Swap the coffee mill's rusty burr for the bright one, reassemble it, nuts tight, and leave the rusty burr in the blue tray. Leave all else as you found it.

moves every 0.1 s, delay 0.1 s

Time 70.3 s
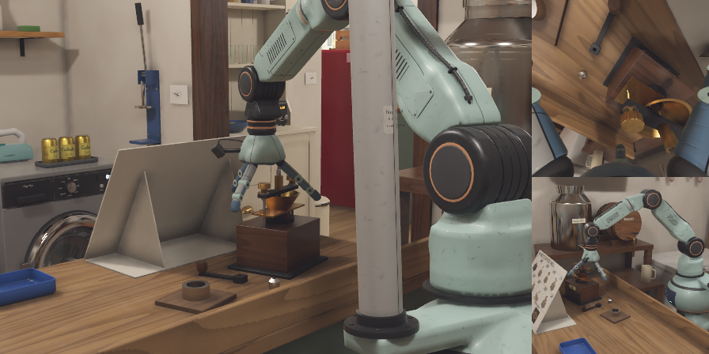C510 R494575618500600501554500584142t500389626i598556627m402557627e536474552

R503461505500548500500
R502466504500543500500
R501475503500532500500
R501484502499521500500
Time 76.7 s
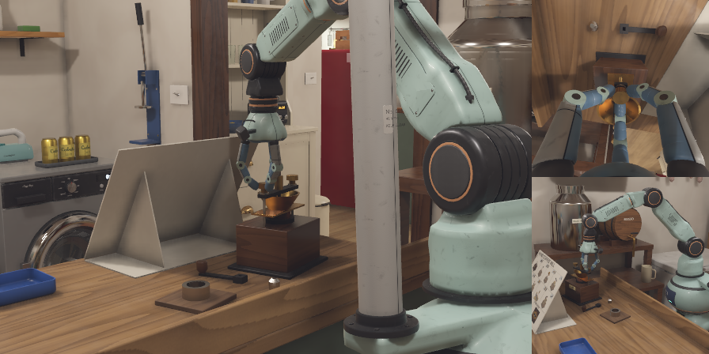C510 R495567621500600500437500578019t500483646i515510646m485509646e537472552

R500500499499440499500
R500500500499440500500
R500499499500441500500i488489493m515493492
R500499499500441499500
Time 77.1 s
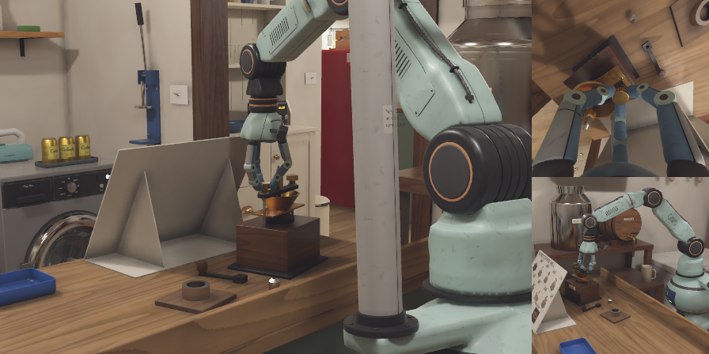C510 R495567621500600500400500499019t500483646i515510646m484508646e537473552

R500500499500441499500
R500500499499440499500
R500500499499440499500
R500500499500441500500
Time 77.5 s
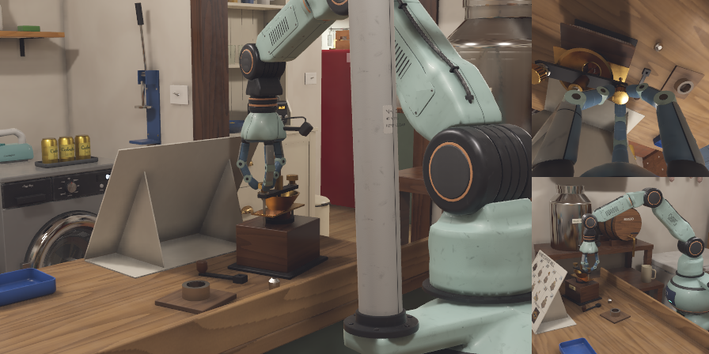C510 R495567621500600500439500421019t500483647i515509646m485508646e537473552

R500500499500441500500
R500500499500441499500
R500500499500454499500
R500500499500477500500
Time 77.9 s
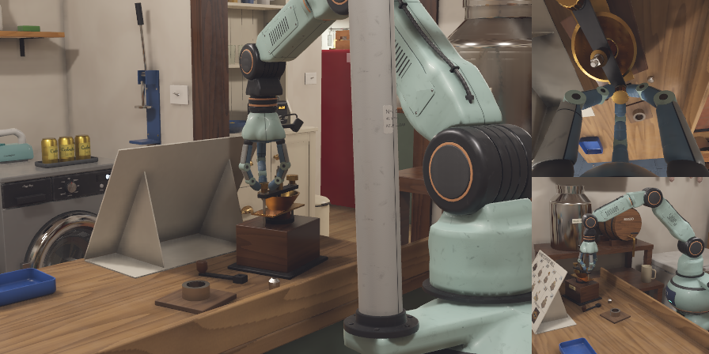C510 R495567621500600501520501402019t500482647i515509646m485508646e537472552

hold
hold
hold
R500500500499502500500t500506497i494494496m507496497
R500500500499508500500t500499500i499500500m501500500
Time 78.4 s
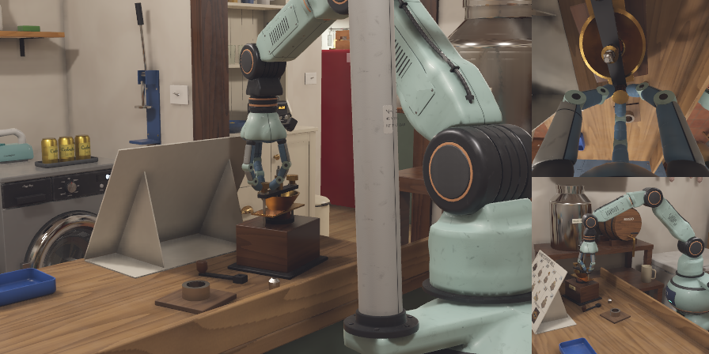C510 R495567621500600501532501405019t500482647i516509646m485508646e537472552

R501500500500527500500t500498500i502501500m498501500
R501500500501545500500t500496500i503502500m496502500
R500500500500554500500t500496500i503503500m496502500
R500500500500556501500i502502500m497501500
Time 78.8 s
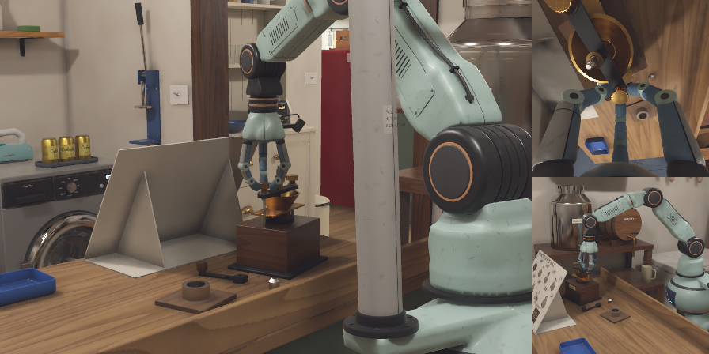C510 R495567621500600500495500400024t500479647i518510646m483510646e537472552

R500500500500556501500
R500500500500556500500i501500500
R500500500500557500500m499501500
R500500500501556500500
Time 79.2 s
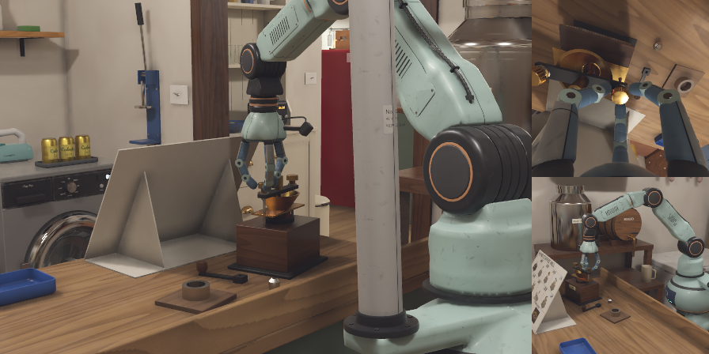C510 R495567621500600500421500438030t500476647i520511646m480511646e537472552

R500500500501555501500i501501500
R500500500500555501500
R500500501500556501500
R500501501500556500500
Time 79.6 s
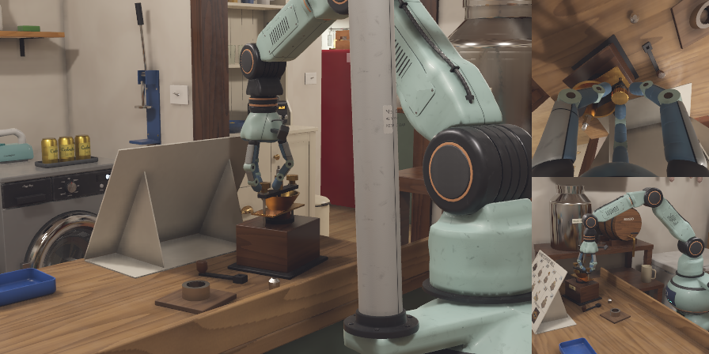C510 R495567621500600500402500518032t500476647i521512646m480512646e537472552

R500500500500556500500
R500500500500556501500
R500500500501556501500
R501500500501556500500
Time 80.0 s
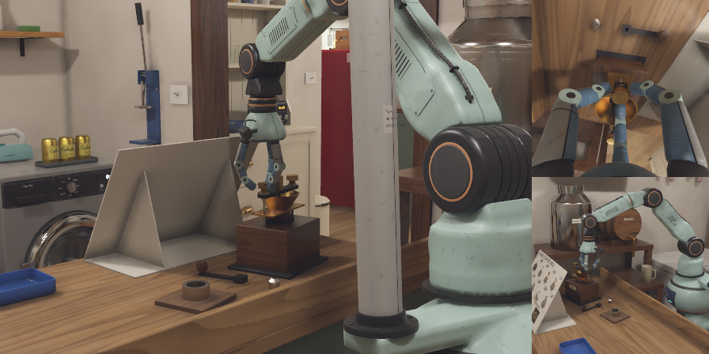C510 R495567621500600500448500585032t500476647i521512646m480512646e537473552

R500500500500556501500
R500500500500555501500
R500500500500556500500
R500500500501556500500
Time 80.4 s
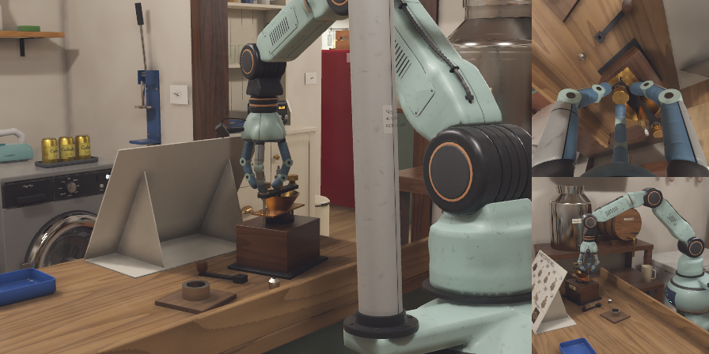C510 R495567621500600500529500596032t500476647i521512646m480512646e537473552

R500501500501555501500
R500500500501555501500
R500500500500556501500
R500500500500552501500
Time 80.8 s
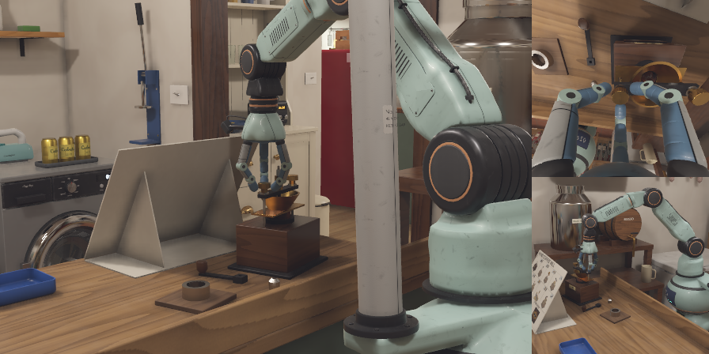C510 R495567621500600500591500542032t500476647i521512646m480512646e537473552

R500500500500532500500
R500500500
R500500500500502500500
hold
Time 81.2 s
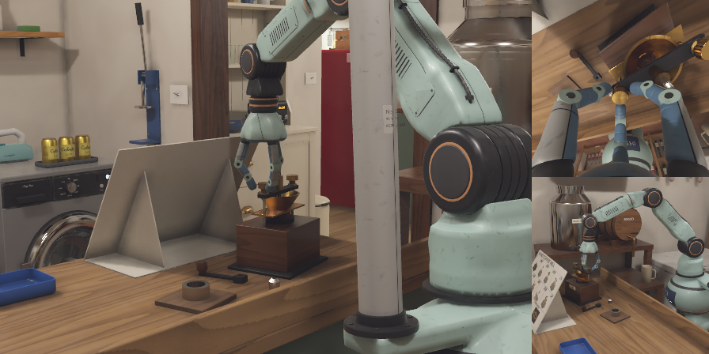C510 R495567621500600500600500493032t500476647i521512646m480512646e537473552

hold
Rt500506499i496498500m504498500
hold
Rt500505500i496498500m504498500
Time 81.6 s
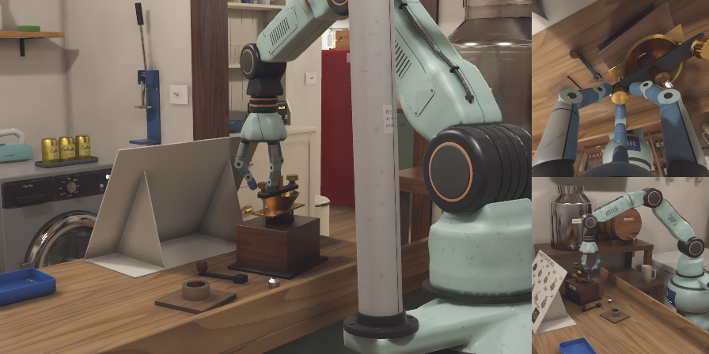C510 R495567621500600500600500493027t500480646i519511647m481511646e537473552

Rt500499500i496497500m504497500
Ri496497500m504497500
Rt500503499i498499499m502499499
Rt500508497i494497496m506496496
Rt500511496i489494494m511494494
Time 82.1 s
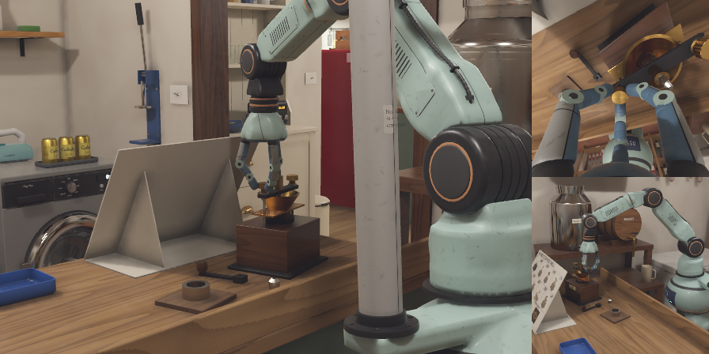C510 R495567621500600500600500493022t500481647i516509647m484509647e537473552

R500500500500496500500t500509497i490494495m510494495
R500500500500476500500
R500500500500455499500
R500500500500446499500t500509496m511494494
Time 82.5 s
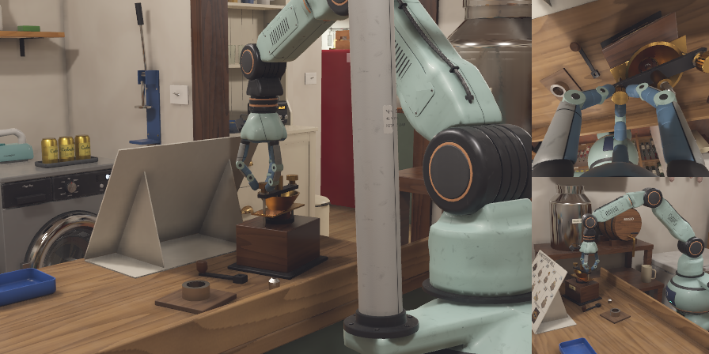C510 R495567621500600500599500517020t500482647i515509646m484509646e537473552

R501500500500444499500t500510495i489493494m512493493
R501500500500444500500t500511495i488492493m514493493
R500500500499444500500t500512495i487492493m514492493
R501500500499443499500
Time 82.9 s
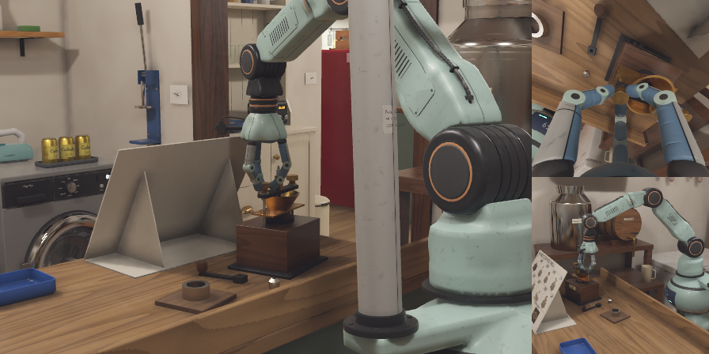C510 R495567621500600500553500585019t500482646i515509646m485509646e537472552

R501500500500443499500
R500500500500444499500
R500500500500444499500
R501500500499444500500
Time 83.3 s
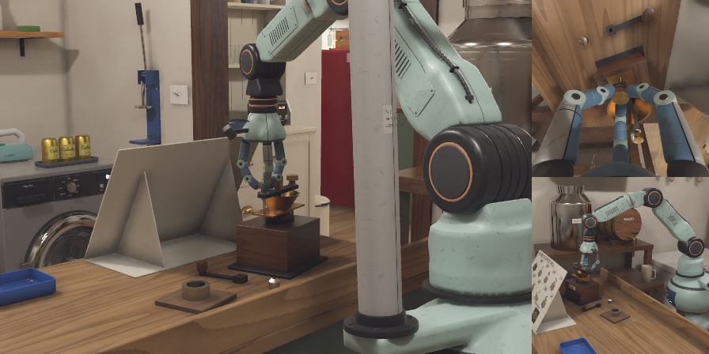C510 R495567621500600500471500596019t500483646i515510646m485509646e537473552

R501500500499444500500
R500500500500443499500
R500500500500444499500
R500500500500444499500i487491493m515492492
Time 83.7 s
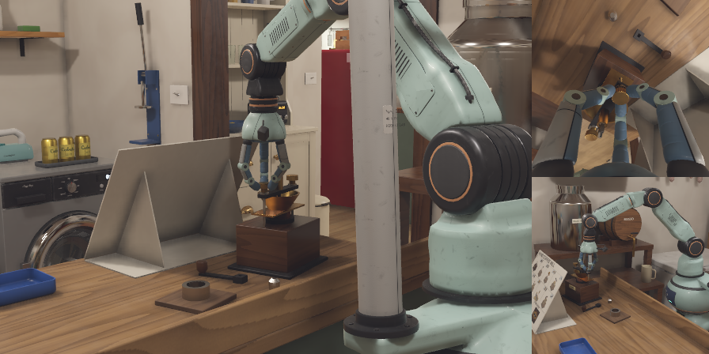C510 R495567621500600500409500541019t500483646i515510646m485509646e537472552

R500500500500444499500
R500500500500444500500
R500500500499444500500
R500500500499444499500
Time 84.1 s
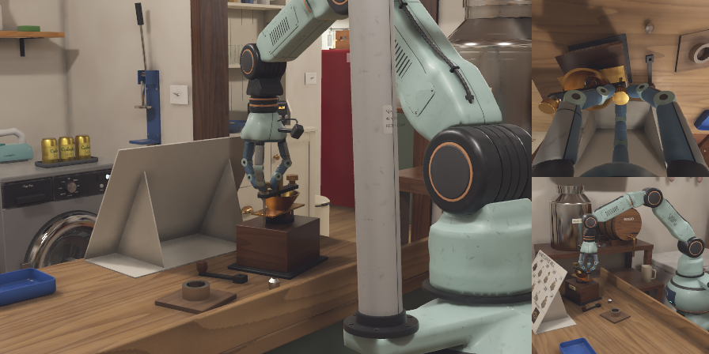C510 R495567621500600500409500459019t500483646i515510646m485510646e537472552

R500500500500444499500
R500500500500444499500
R500500500500444499500
R500500500500443500500
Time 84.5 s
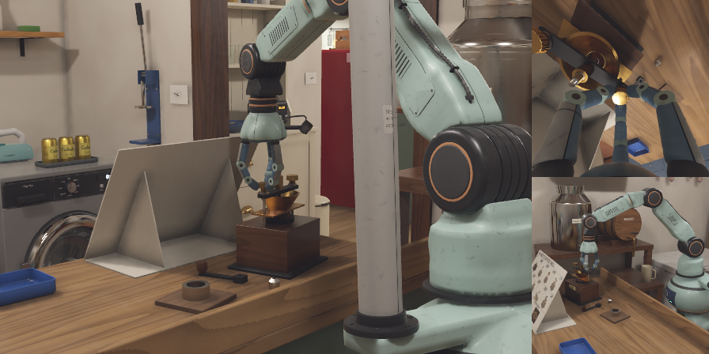C510 R495567621501600500470500405019t500483646i515510646m485510646e537473552

R501500500500447500500
R501500500500467500500t500512494m515493492
R500500500500488500500
hold
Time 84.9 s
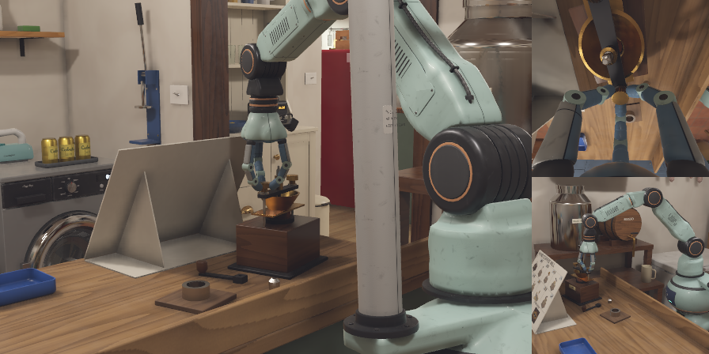C510 R495567621500600500531500405019t500483646i515509646m485510646e537472552

Rt500510495i490493494m513495493
Rt500506497i494496497m508497496
R501500500500502499500t500502499i498498499m503499499
R501500500500507500500t500499500i501500500m499500500
R500500500500526500500t500497500i503502500m498501500
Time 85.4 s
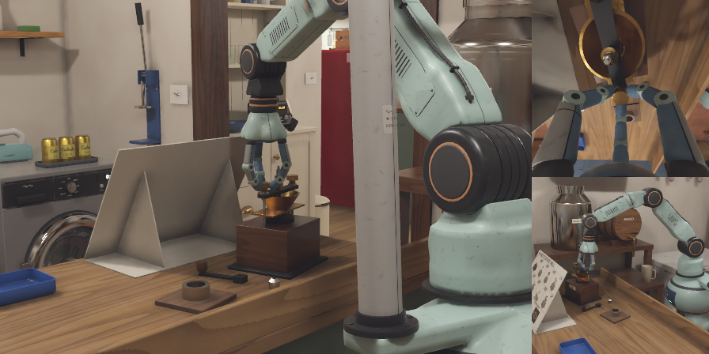C510 R495567621500600500530500405020t500482646i515510646m484510646e537472552

R500500500500545500500t500496500i503503500m496502500
R500500500500554501500i503502500
R500500500500555501500t500498500
R500500500500556500500t500498500
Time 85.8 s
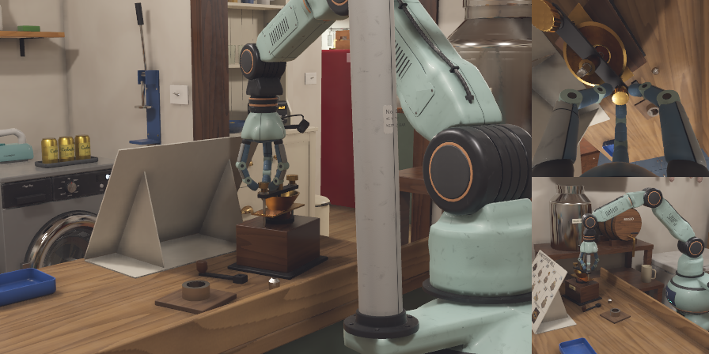C510 R495567621500600500474500404028t500478646i519512646m481512646e537473552

R500500500500556500500i501500500m499500500
R500500500501556500500
R500500500501556501500
R500500500500556501500i501500500
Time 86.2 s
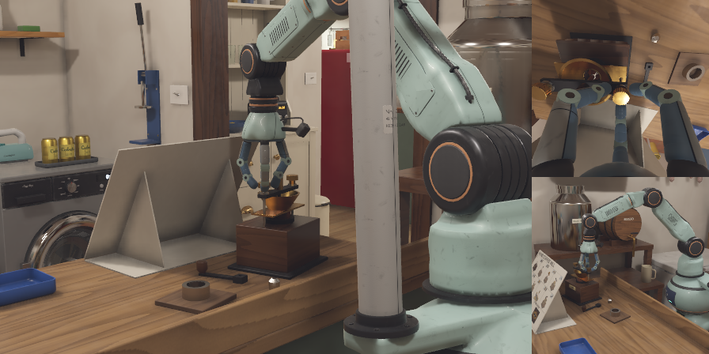C510 R495567621501600500410501456031t500476646i520512646m480512646e537473552

R500500500500556501500
R500501500500556500500
R500500500500556500500
R500500500500556501500
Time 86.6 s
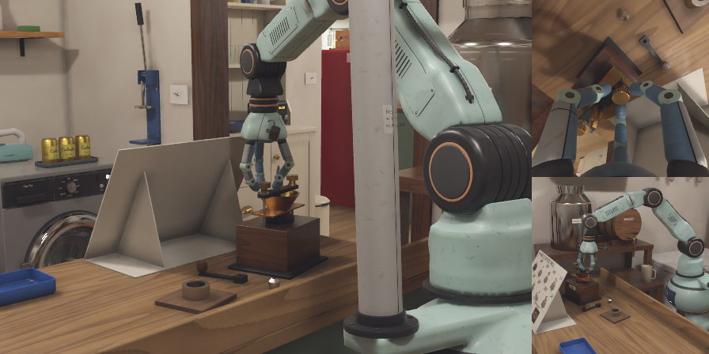C510 R495567621500600500408500538032t500476646i521512646m480512646e537473552

R500500500501556501500
R500500500501555500500
R500500500500556501500
R500500500500556501500
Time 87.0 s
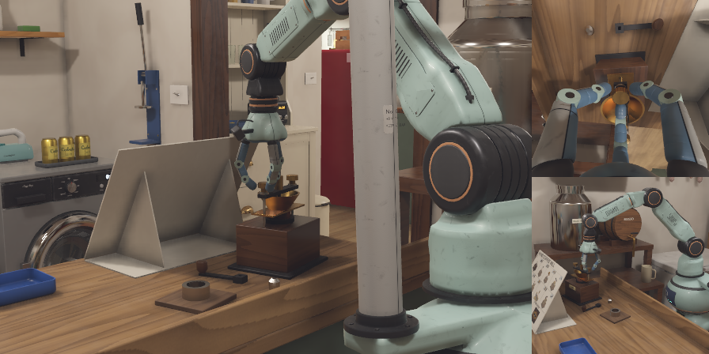C510 R495567621501600501467500594032t500476646i521512646m480512646e537473552

R500500500500556501500
R500500500500555500500
R500500500501556500500
R500500500501557500500
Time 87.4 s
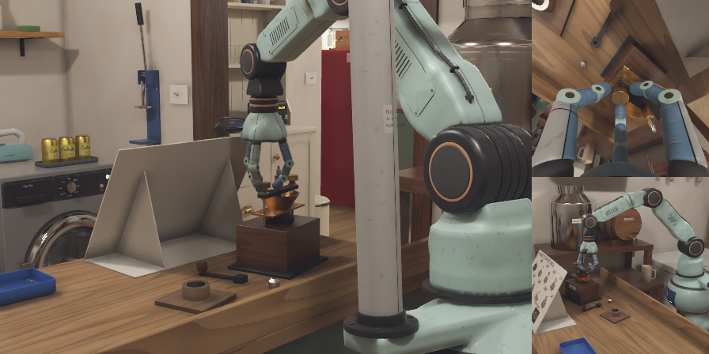C510 R495567621500600500548500588032t500476646i521512646m480512646e537473552

R500500499500556501500
R500500500500556501500
R500500500501552500500
R500500500501532500500
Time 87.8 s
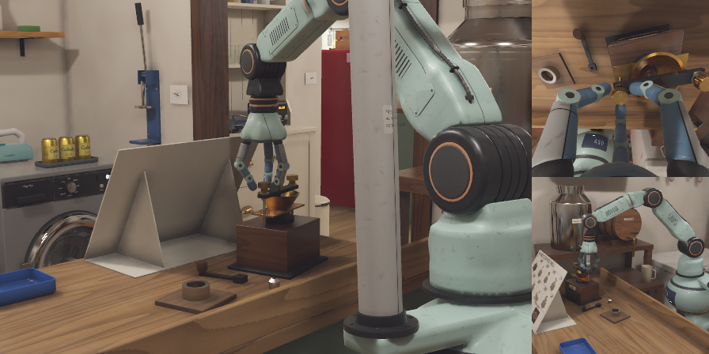C510 R495567621500600500598500522032t500476646i521512646m480512646e537473552

R500500500500511500500
hold
R500500500500500500500
Rt500505500i496498500m504497500
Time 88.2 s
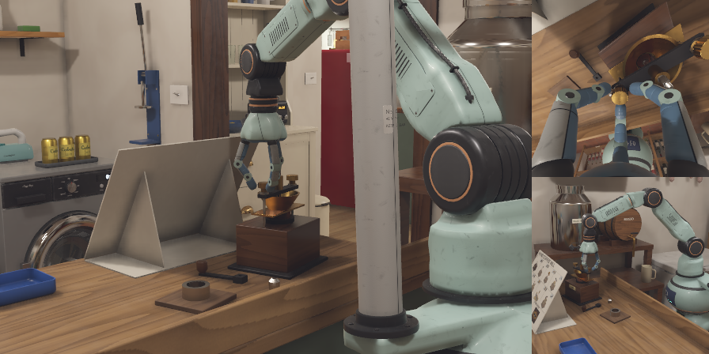C510 R495567621500600500600500493032t500476646i521512646m480512646e537473552

hold
Rt500505500m504497500
Ri496498500m504497500
Rt500499500i496498500m504498500
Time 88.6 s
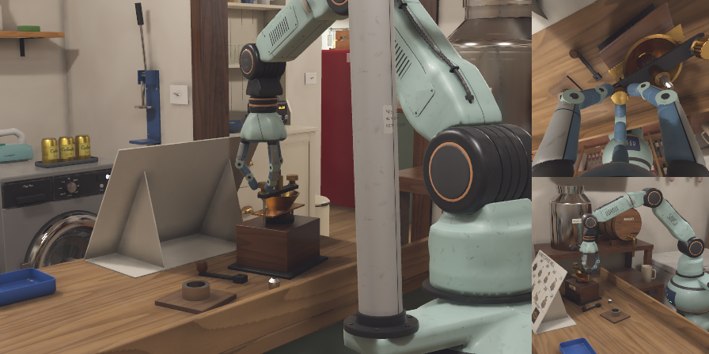C510 R495567621500600500600500493023t500481647i517510646m483510647e537473552

Rt500499500i499499500m500500499
Rt500506498i495497498m506497497
Rt500511496i490494494m512493494
R500501500500496500500
R500500500500477500500
R500500500500456500500m511494495
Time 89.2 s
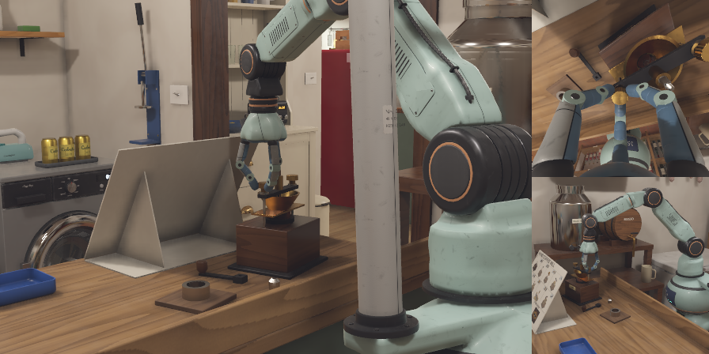C510 R495567621500600500600500500020t500482647i515509646m485508646e537473552

R500500500500445500500i490494495m511494494
R500500500500443499500t500510495i488493494m513493493
R500500500500444499500t500511495i487492493m514492492
R500500500499444499500t500512495i486492493m515492492
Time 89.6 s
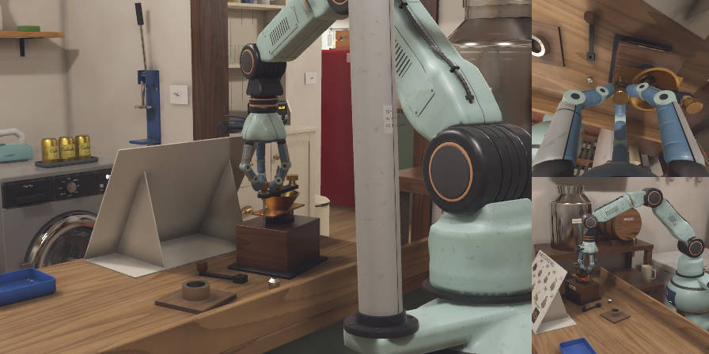C510 R495567621500600501570499572019t500482646i515509646m485509646e537472552

R500500500499443499500t500511495i486491492
R500500500499443499500
R500500500500444500500
R500500500500444500500
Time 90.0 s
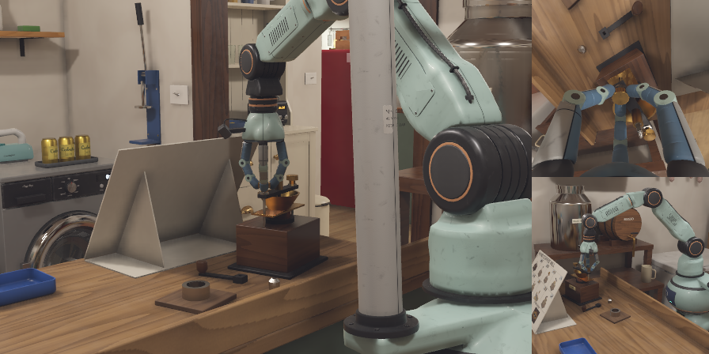C510 R495567621500600500492500600019t500482646i515509646m485509646e537473552

R501500500500443499500
R500500500499443499500
R500500500499444499500i487492493
R501500500500444499500
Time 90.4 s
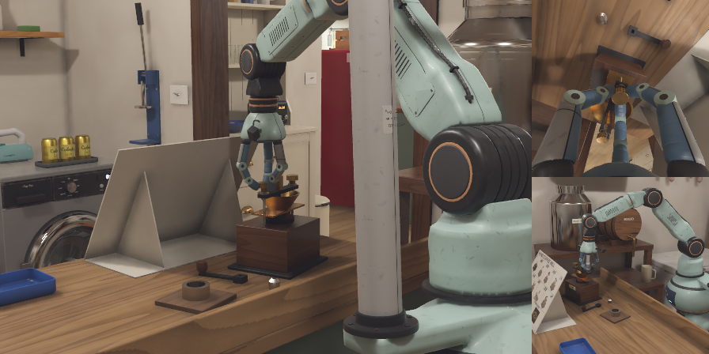C510 R495567621500600500419500559019t500482646i515509646m485509646e537473552

R501500500500444500500
R500500500499444499500
R500500500500444499500
R501500500500444500500
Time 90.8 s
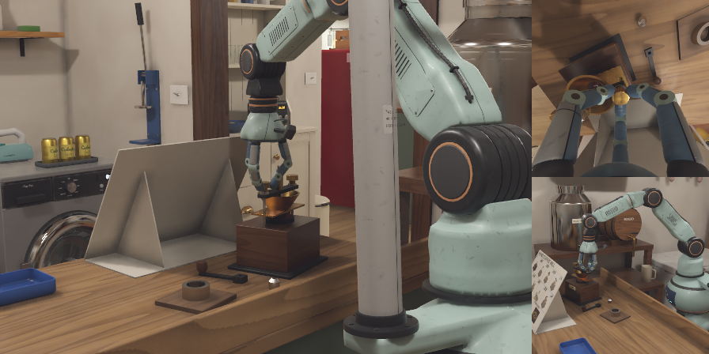C510 R495567621500600500402500479019t500482646i515510646m485509646e537473552

R501500500500444499500i487491493m516493492
R500500500500444499500
R500500500499443499500
R501500500499443499500
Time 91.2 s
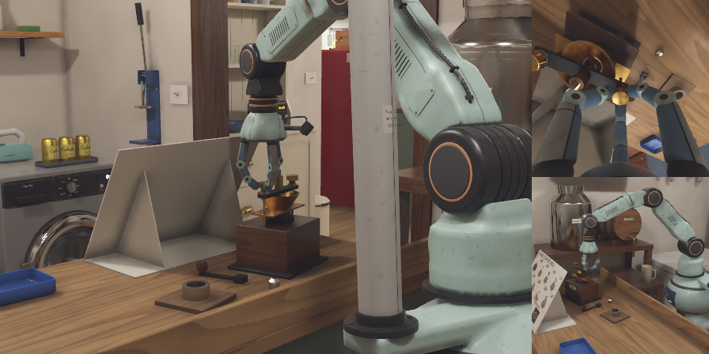C510 R495567621500600500451500413019t500482646i515509646m485509646e537472552

R501500500500443500500
R501500500500447500500
R501500500500467499500
hold
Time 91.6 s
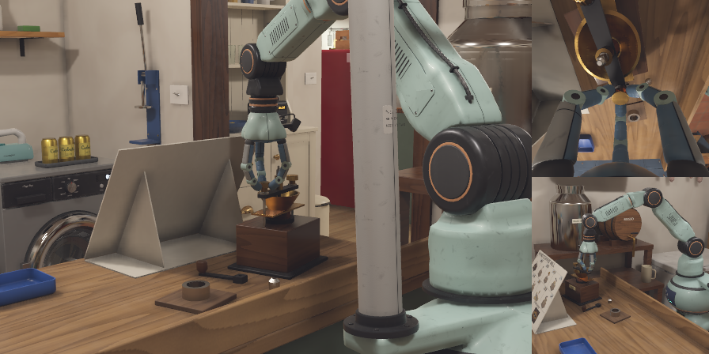C510 R495567621500600500527500404019t500482646i515509646m485509646e537473552

hold
hold
R501500500500502500500t500506498i493496497m508496497
R501500500500507500500t500501500i499500500m501500500
R501500500500526501500t500498500i502501500m498501500
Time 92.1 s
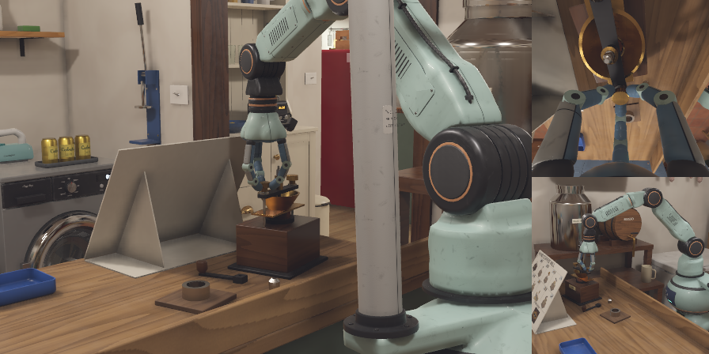C510 R495567621500600500530500405020t500482646i515509646m485509646e537473552

R501501500501546501500t500496500i503502500m497502500
R500501500501555500500t500496499i503502499m497501499
R499500500500555500500
R499500500500555501500i501501500m498501500
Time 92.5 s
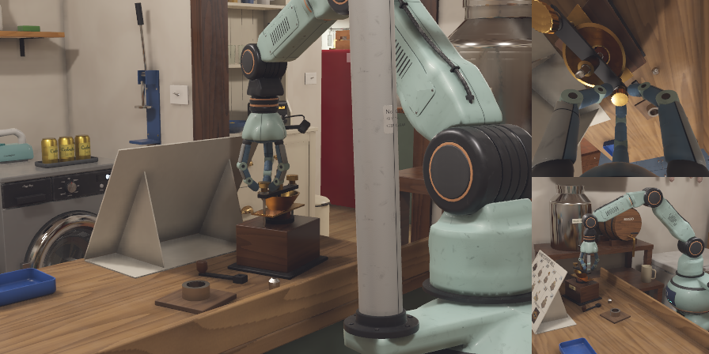C510 R495567621500600501473501404027t500478647i518511646m482511647e537472552

R500500500500556501500t500499500i501501500
R500499500500556500500i501500501
R500500501500556500500i502500501
R500500500501556501500m499500500
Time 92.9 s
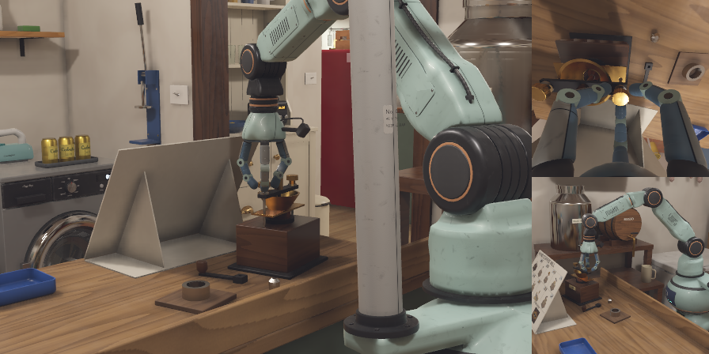C510 R495567621500600500410500456030t500477646i519512646m480512646e537473552

R500500500501556501500
R500500500500555501500
R500501500500556501500
R500500500500556500500
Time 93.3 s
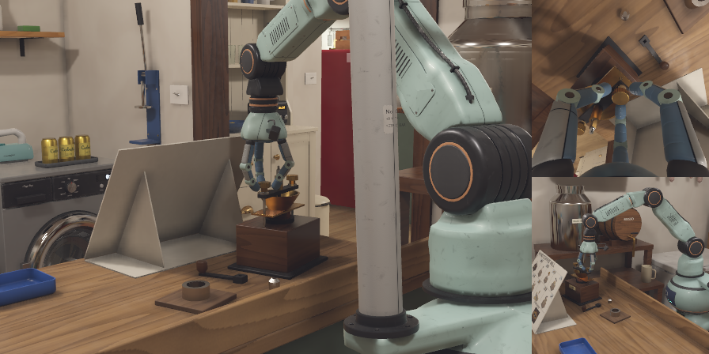C510 R495567621500600500407500538032t500476646i521512647m479512646e537472552

R500500500500556500500
R500500500500556501500
R500500500500556501500
R500500500501556501500
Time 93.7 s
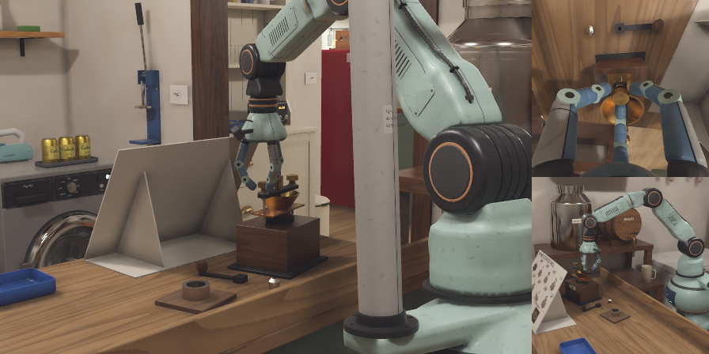C510 R495567621500600500467500594032t500476646i521512647m479512646e537473552

R500500500501556500500
R500500500500556500500
R500500500500556501500
R500500500501556501500
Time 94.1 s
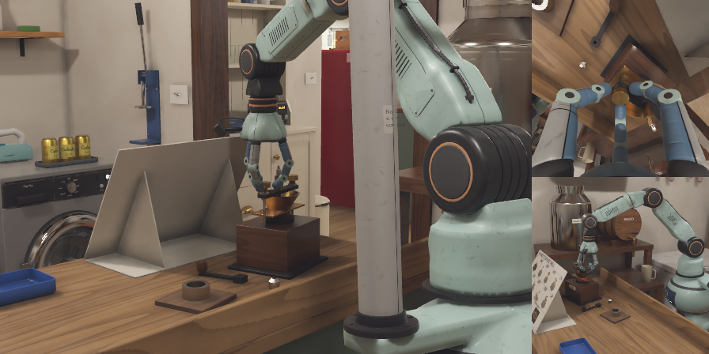C510 R495567621501600500549500587032t500476646i521512647m479512646e537473552

R500500500501556501500
R500500500500556501500
R500500500500552500500
R500500500500532500500
